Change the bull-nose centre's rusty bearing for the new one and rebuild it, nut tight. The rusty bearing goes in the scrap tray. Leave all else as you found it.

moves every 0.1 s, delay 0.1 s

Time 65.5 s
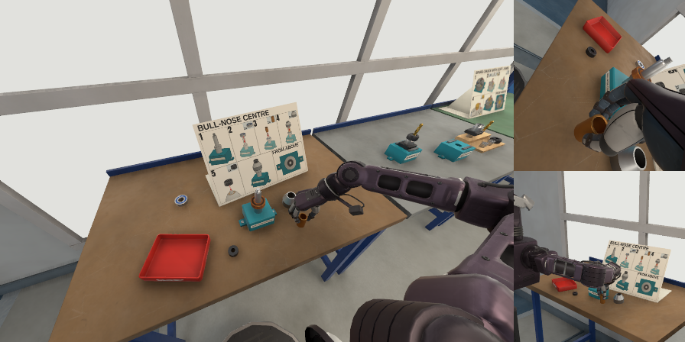C542 R536620327500600500400500498020t513521605i520553605m506555605r491535547l482535543e606558287

R499512499
R499505500
hold
hold
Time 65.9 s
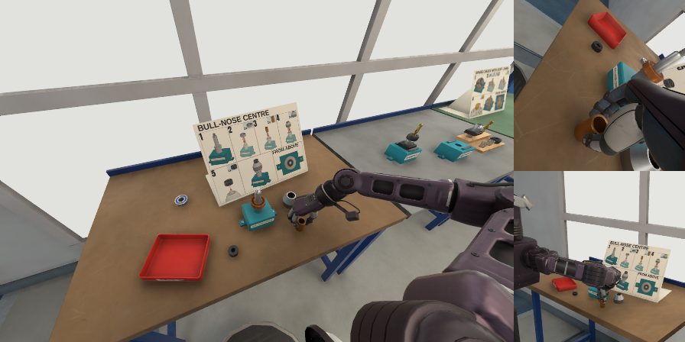C542 R536624327500600500400500497020t513521604i520554605m506555605r491535547l482535543e605558289

Rt501507498i499496499m500497499
Rt499500500i500499500m500499500
Rt500498500i500502500m500502500
R499498500t500496500i500504500m500504500
R499490500t500490500i500513500m500511500r500500501l500500501
R499480499t500482499i500521499m500519500r500498503l500499504
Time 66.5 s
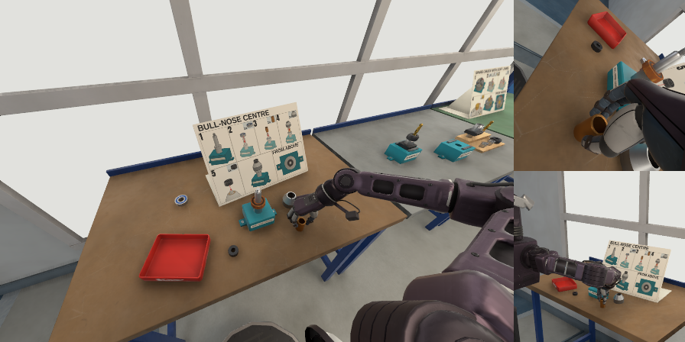C542 R536623328500600500400500498030t513517605i521559606m506560605r491535547l482535543e605558288

R499468499t500487500i500516499m500515500r500499505
R498458499
R496451500i499502500r500500502l501498503
R492449501500500500500r500500502l501499503
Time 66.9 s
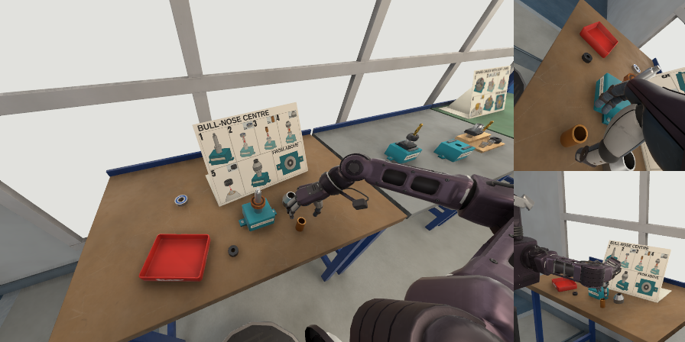C542 R536610327500600500400500498058t513504605i521575605m506574605r492534552l482534547e606557286

R484450504
R475455507r500500502
R464464510r500500502l500500501
R456474512e474476535
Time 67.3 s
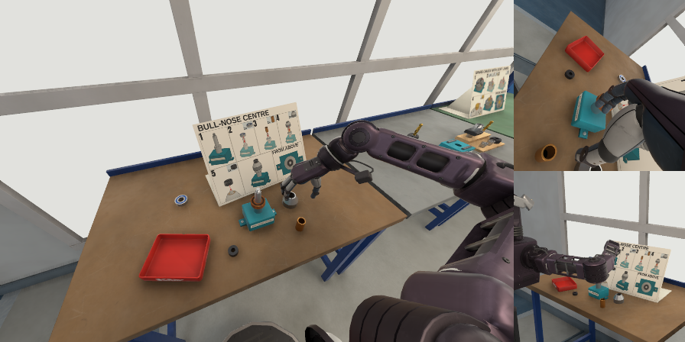C542 R528590330500600500400500498059t513503605i520575605m506574605r492534554l482533549e604554290

R450483513
R450490513r500500501
R456499511
R465507509
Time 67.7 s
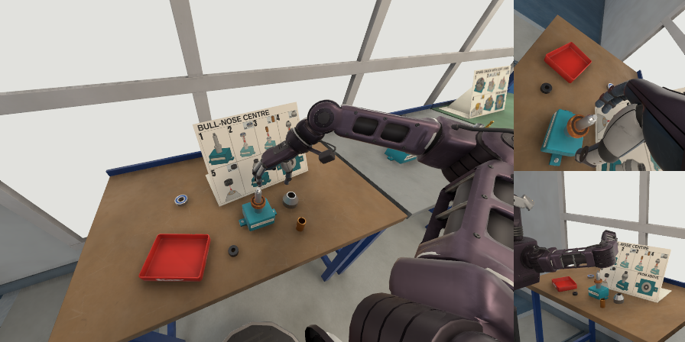C542 R507584335500600499400500498059t513503605i520575605m506575605r492534555l482532550e589543307

R479522505
R490536502
R497544500e498513504
R499544499
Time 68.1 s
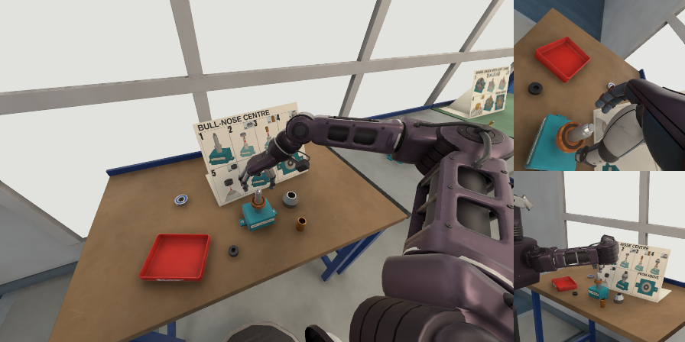C542 R502594337500600499400500498059t513503605i520575605m506575605r492534556l482532550e584544312

R500536499
R500526498
R499513499
hold
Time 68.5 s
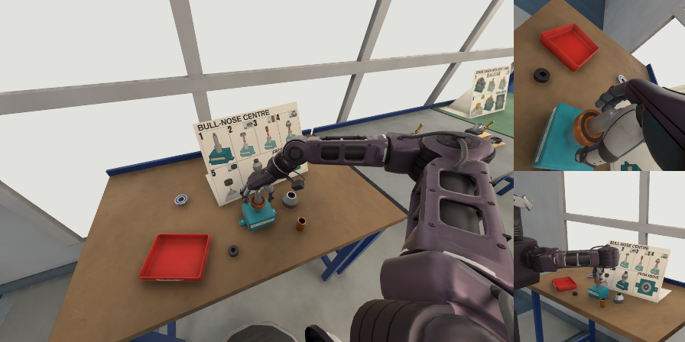C542 R502607337500600500400500498059t513503605i520575605m506575605r492534556l482532550e584549313

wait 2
Rt500505500i500495500m500495500
hold
Rt500505500i500495500m500495500
Rt500504500i500495500m500495500
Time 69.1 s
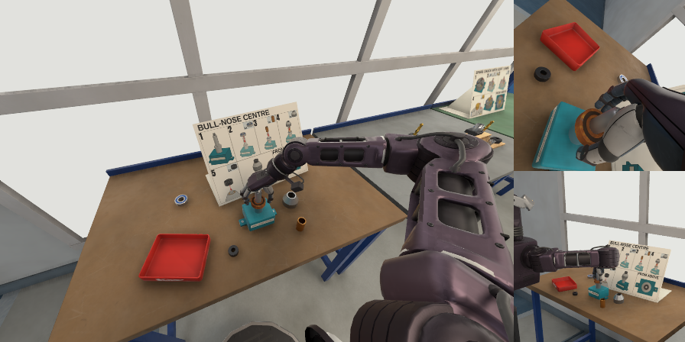C542 R502608337500600500400500498052t513507605i520572605m506571605r492534556l482532550e583549313

Rt500504500i500495500m500495500
Rt500504500i500495500m500495500
Rt500504500i500495500m499500500
Rt499500500i501500500m499500500
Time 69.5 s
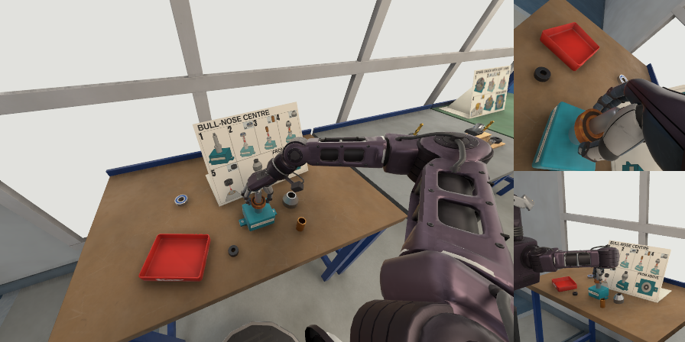C542 R502608337500600500400500498043t513511605i520566605m506566605r492534556l482532550e583549313

R500500499t500507499i500497499m500497499r500500499
Rt501514498i499494499m500493498r500500497l500500498
Rt501519497i499491499m500491498l501500498
Rt501517497i499491499
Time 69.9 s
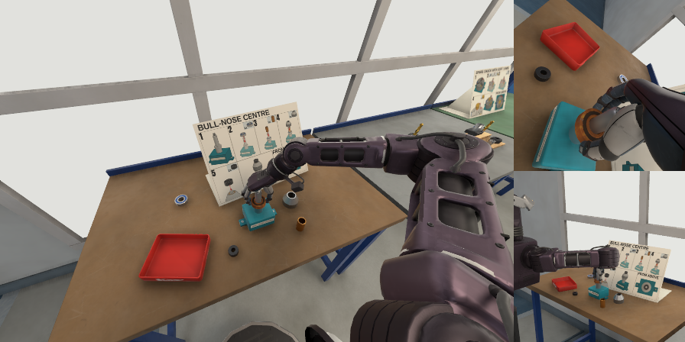C542 R502608337500600500400500498041t513512604i520566605m505566605r492534554l482532549e583549313

R499494499t502518497i499489499m500490498r500500498l501501498
R499485499r500500498
R499472499r500500498l500500498
R500459499r500500498l500500498
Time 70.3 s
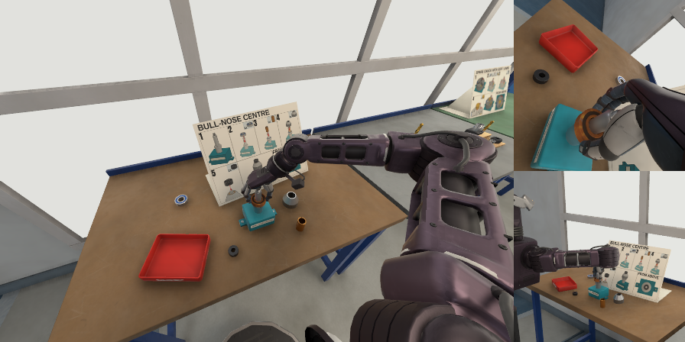C542 R502604337500600500400500498040t513512604i520565605m505565605r492534551l483533547e584549313

R499453498e501482496
R497454497r500500498l500500498e499481497
R491465494e496484500
R482482489
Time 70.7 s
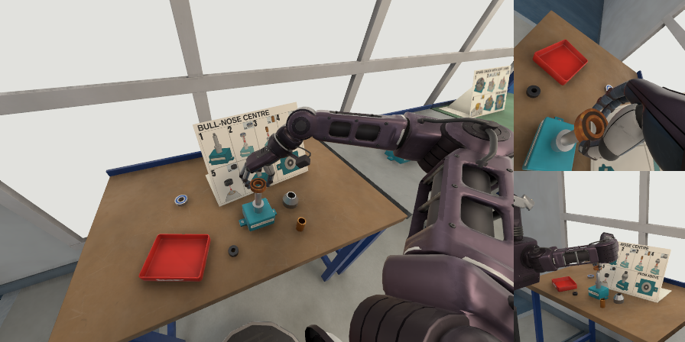C542 R501587336500600500400500498040t513512604i520565605m505565605r492534549l482533544e584543311

R471499482r500501499l500501499
R462511477
R456517473e469491517
R454519472e463490518
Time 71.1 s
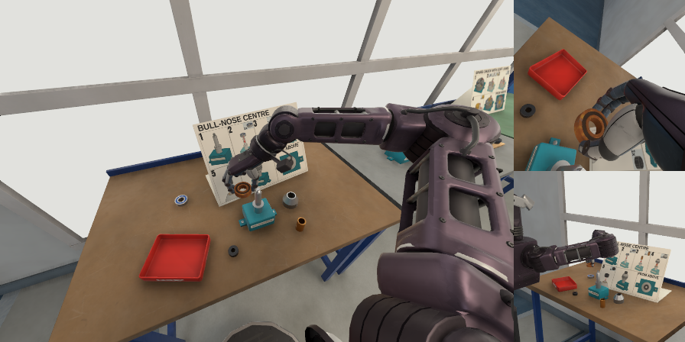C542 R489587329500600500400500498040t513512604i520565606m505565605r492535548l482534543e578539315

R454519471r500501499l500501499e459490517
R454520471
R455520471
R454519471
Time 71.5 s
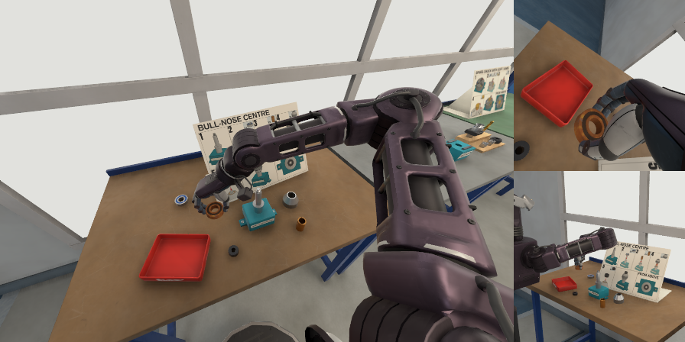C542 R468596316501600500400500498040t513512604i520565606m505564605r492536547l482535543e555534324

R454519471
R454520471
R458525474
R465532478
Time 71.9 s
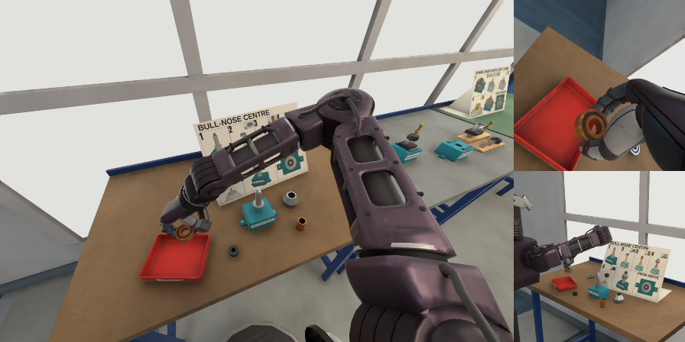C542 R451605305501600500400501497040t513512604i520565606m505564605r492536547l482535542e534538327

R476535485e467528502
R488532492
R496522497
hold
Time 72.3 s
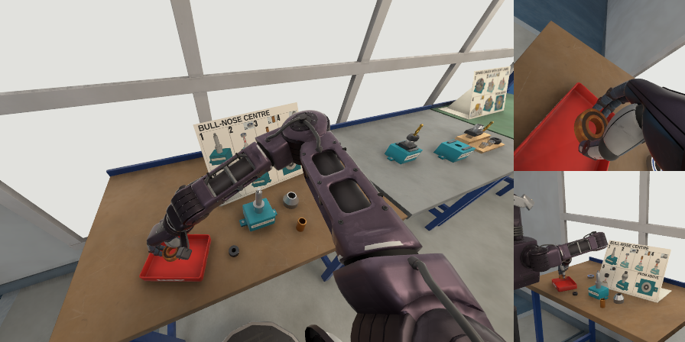C542 R445617301500600500400500498040t513512604i520565606m505564605r492536547l482535542e525548328

R500502499
hold
hold
R500508499
R500517499
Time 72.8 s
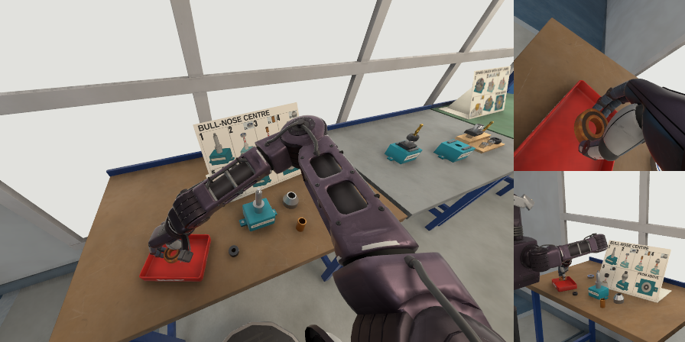C542 R445618301500600500400500498040t513512604i520565606m505564605r492536547l482535542e525550328

R499521499
R499519499
R500515499
R500511499
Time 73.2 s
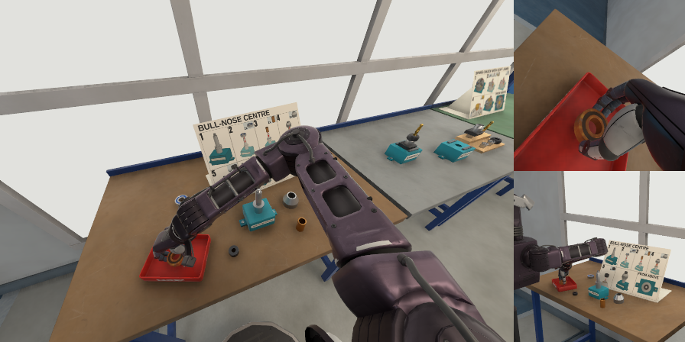C542 R445625301500600500400500498040t513512604i520565606m505564605r492536547l482535542e524556328

R500506499
hold
hold
R499500499t501514498i499493499m500494499
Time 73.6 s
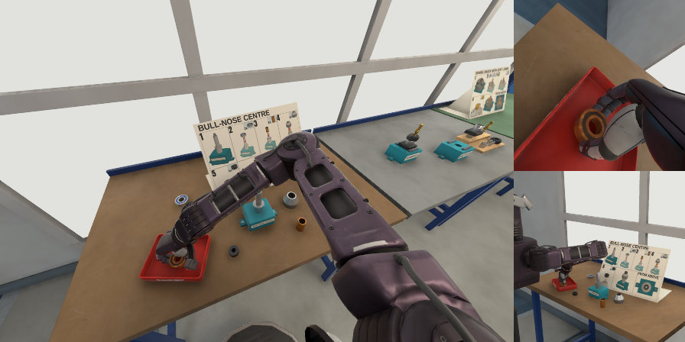C542 R444628301500600500400500498042t513511605i520565606m505565605r492536547l482535542e524558328

Rt500505500i500497500m500498500
Rt500499500i500501500m500501500
R500498499t500497500i500503500m500503500
R500490499t500495500i500505500m500505500
R499479499500502500500t500490500i500512500m500512500r500500503l500499503
R499469502500505500500t500493500i500509500m500509500r500499503e500475499
R498466506500507500500r500499506l500498505
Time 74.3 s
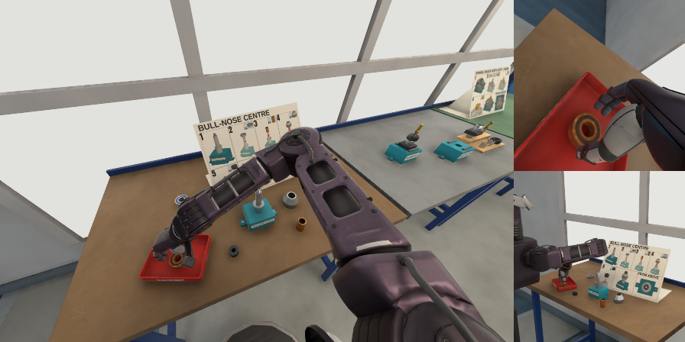C542 R445623301500600500400500500057t513504605i520574606m505574605r492535549l482534544e525556328

R494474520500509500500t499500500m500501500l500499502
R490486533500510499500
R487496546500511499500r500499503l501500503
R485501552501512500500r500500502
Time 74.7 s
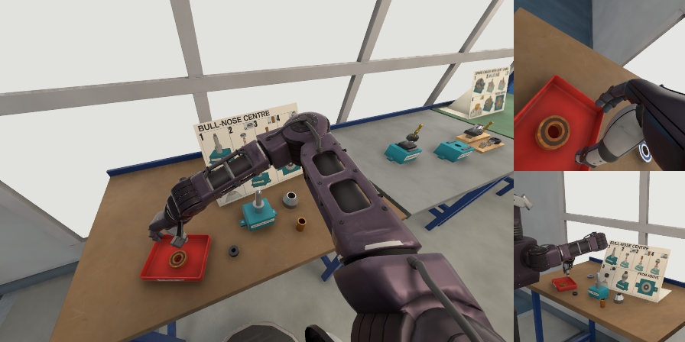C542 R442614311500600500401500512062t513502605i520577606m505576605r492534554l482533547e525548328

R485502554501513500500r500500501e492504499
R485502554501513500500e487504498
R485502554501513500500e484506497
R485503554501513501500e482511497
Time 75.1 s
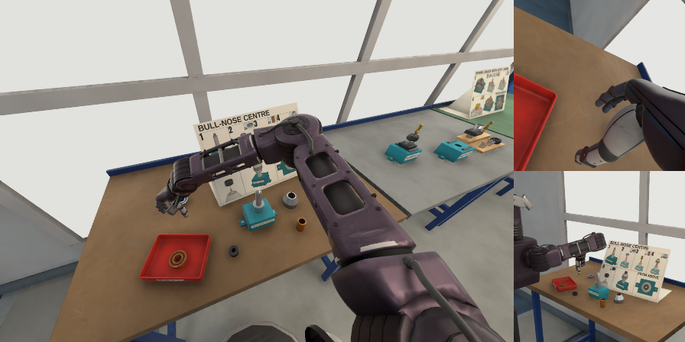C542 R435615337501600500405501532061t512503605i520577606m505576605r492534555l482533550e520549327

R486507548501512501500
R488511540501510500500
R492518525501508500500
R496521511501506500500
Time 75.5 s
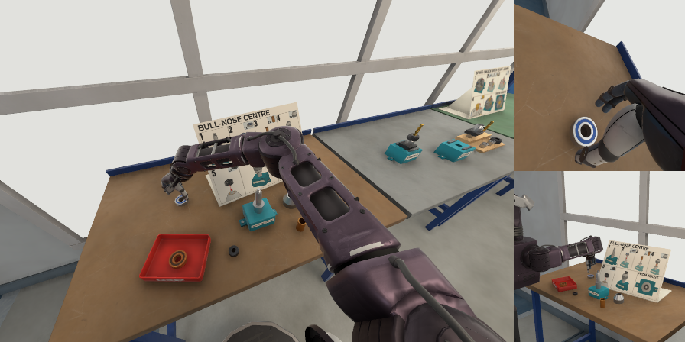C542 R431618352500600499410501544061t512503605i520577606m505576605r492534555l482533550e514554325

R499516503
hold
hold
hold
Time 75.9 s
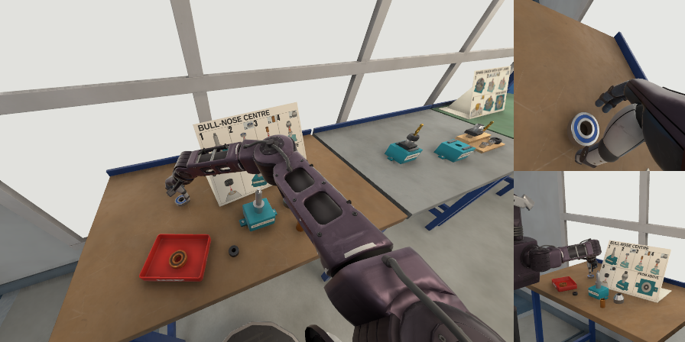C542 R430623354500600500412500548061t512503605i520577606m505576605r492534555l482533550e512558325

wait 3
R500499498
hold
hold
R500500499
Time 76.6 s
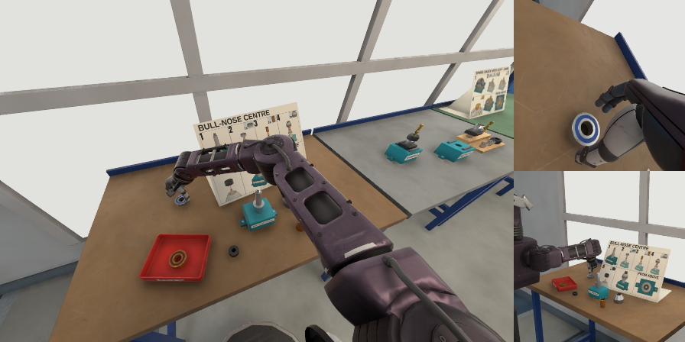C542 R430623354500600500412500548061t512503605i520577606m505576605r492534555l482533550e512558325

hold
R499503499
R498509500
R497514500
R498514500
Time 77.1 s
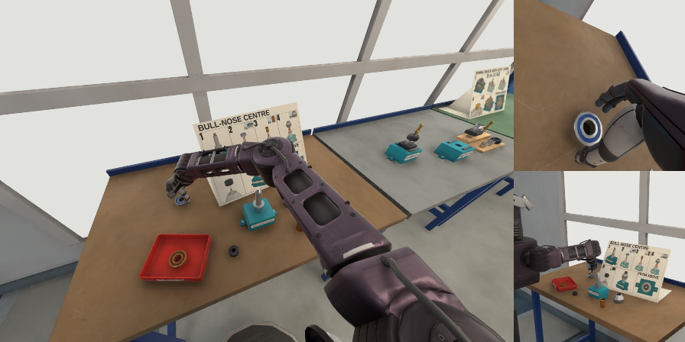C542 R430626354500600500412500548061t512503605i520577606m505576605r492534555l482533550e511560324

R499510499
hold
hold
hold
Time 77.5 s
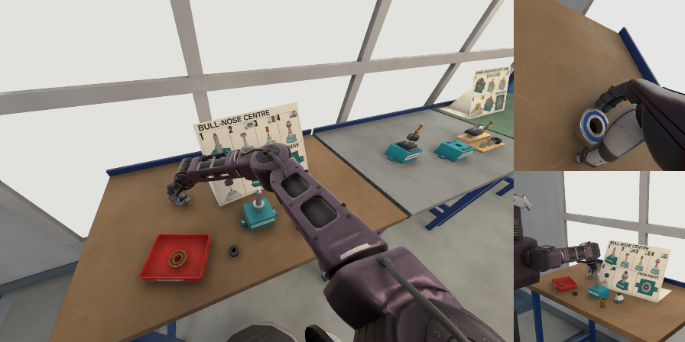C542 R430629354500600500412500548061t512503605i520577606m505576605r492534555l482533550e510563324

Rt500504500i500496500m500495500
hold
Rm500495500
Rt500503500i500496500m500495500
Rt500503500i500496500m500495500
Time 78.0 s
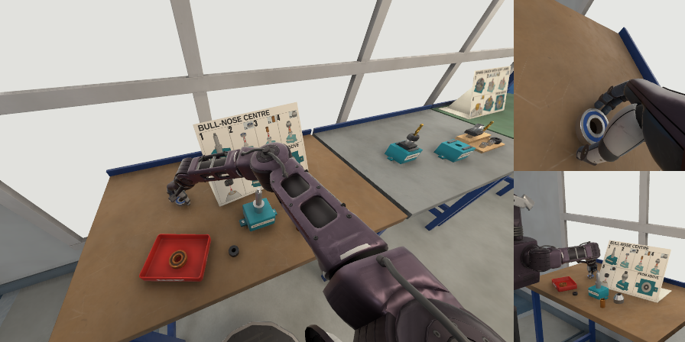C542 R430629354500600500412500548053t512506605i520573606m505571605r492534555l482533550e510563324

Rt500503500i500496500m500495500
Rt500503500i500496500m500495500
Rt500503500i500496500m500495500
Rt500504500i500495500m500495500
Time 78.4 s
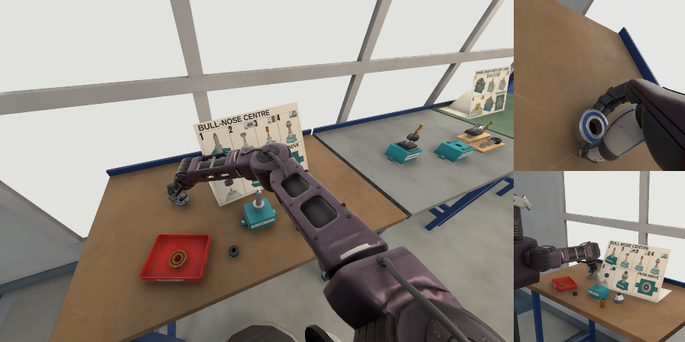C542 R430629354500600500412500548045t513509605i520568606m505566606r492534555l482533550e510563324

Rt500499500i500495500m500500499
Ri500494500
Rt500503499i500498499m500497499
Rt501512499i499496499m500493499r500500499l500500499
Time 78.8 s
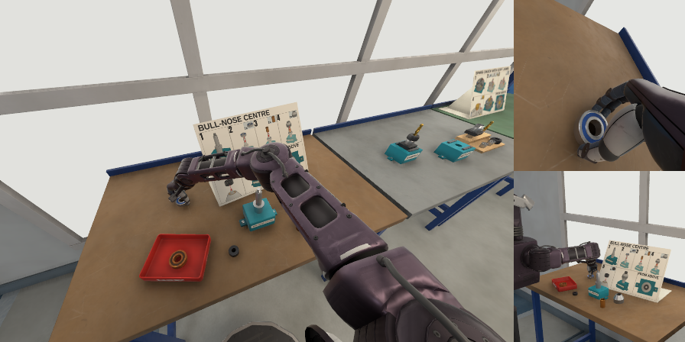C542 R430629354500600500412500548044t512508605i520563606m505565605r492534555l482533550e510563324

Rt501519497i499494498m500491498r500500497l500500498
R500494499t501520497i499492499m500491498
R500484499t501520497i499491499m500490498l501500498e503487501
R502470499500499500500r500500498l501500498e507479503
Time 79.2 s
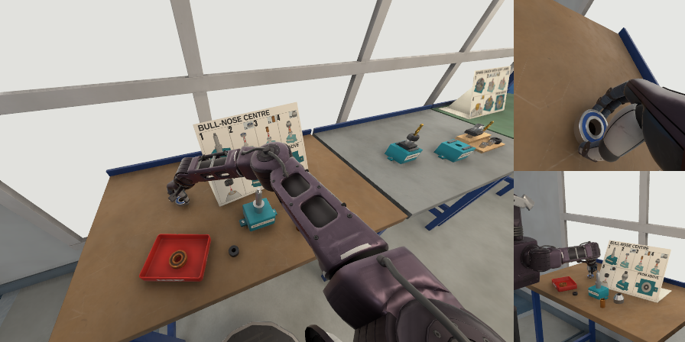C542 R430628354500600500412500548040t513511604i520563605m505563605r492534553l482533548e510562324

R506457498500496500500i499490498r499500498
R514451495500495500500r499500498l500500498
R525450492500494500500
R537457489500494500500i499491498m500490497r500500498l500500498e544469506
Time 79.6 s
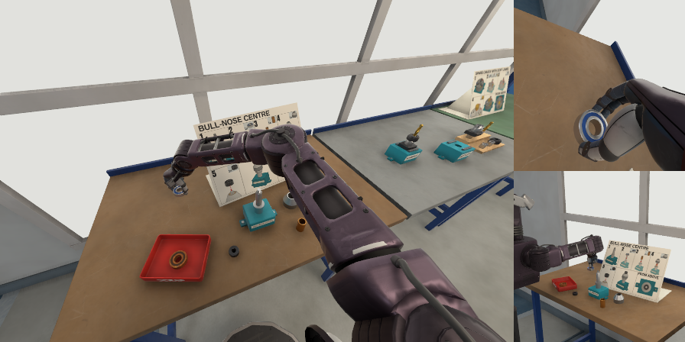C542 R434612353500600501410500543040t513511604i520563605m505563605r491534550l483533546e516553326

R546467487499493500500e551475504
R552475486499493500500e556482501
R553478486499494500500r500501498l500501499e557486497
R554480485499494499500
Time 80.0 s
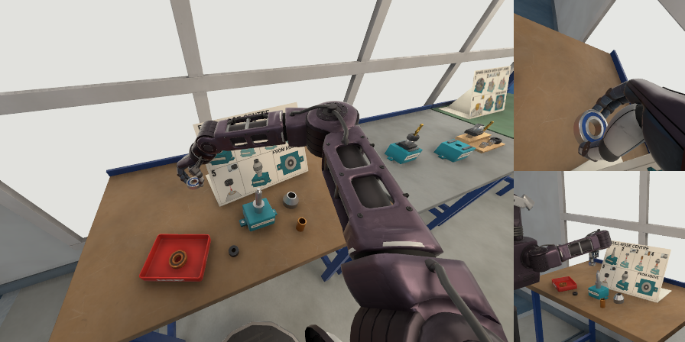C542 R452599349499600501406499535040t513511604i520563605m505563605r492534549l482533544e536542328

R554481485499494499500
R554481485500493499500
R554481485500494499500
R554481485499494499500e553498478
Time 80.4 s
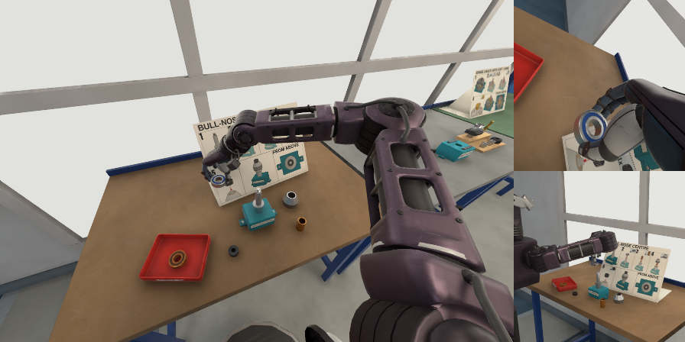C542 R474591343500600501404499527040t513511604i520563605m505563605r492535548l482534544e559539324

R553481485499494500500
R549484486499494500500
R543490488500494499500
R531501491499495499500
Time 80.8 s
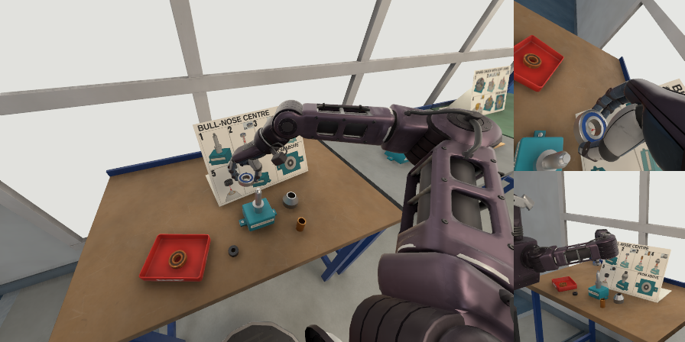C542 R495584338499600500402499519040t513511604i520563605m505563605r492535547l482534544e579540315

R517512494499497499500
R507515497499498499500
R502509499
hold
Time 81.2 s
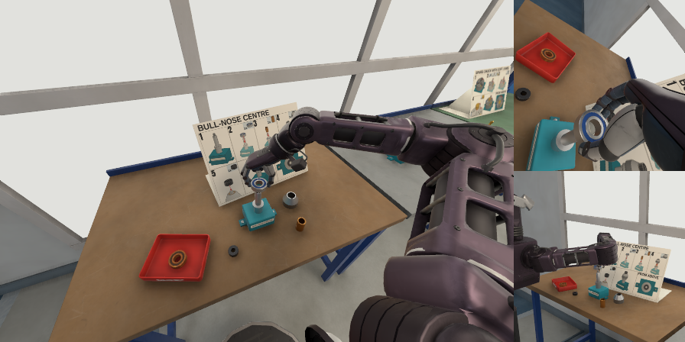C542 R502588336500600500401500515040t513511604i520563605m505563605r492535547l482534544e586544310

hold
hold
R499504499
R498509499
R498513499
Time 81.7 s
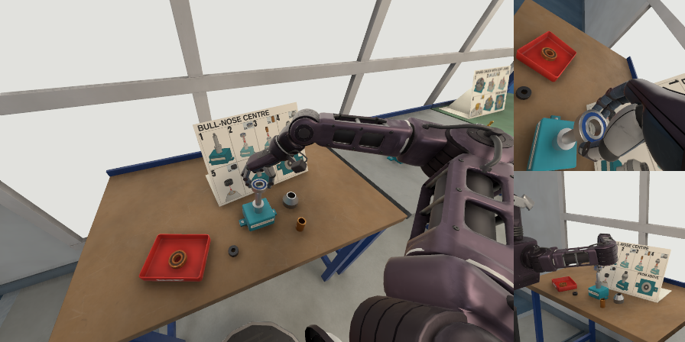C542 R502590337500600500401500515040t513511604i520563605m505563605r492535547l482534544e586545310

R499514499
R499516499
R499518499
R500521499
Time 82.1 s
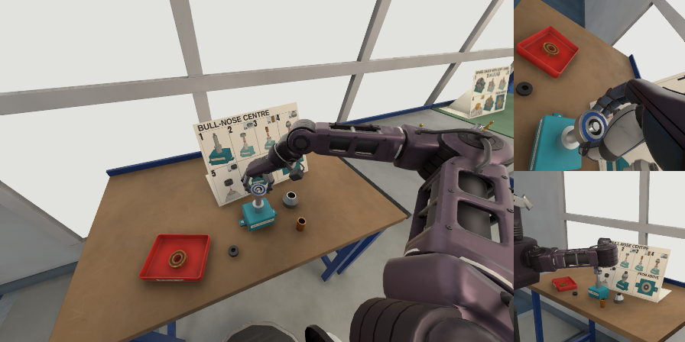C542 R501596337500600500401500515040t512511604i520563605m505563605r492535547l482534544e586547311

R501521499e499504501
R500519498
R500518498m500489496r500501499l500501499
R500515498
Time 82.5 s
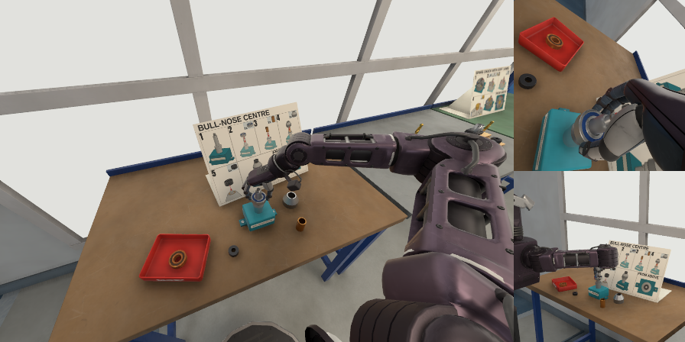C542 R502604337500600500401500515040t512511604i520563605m505563605r492535547l482534544e586549311

R500511499
R500506498
hold
hold
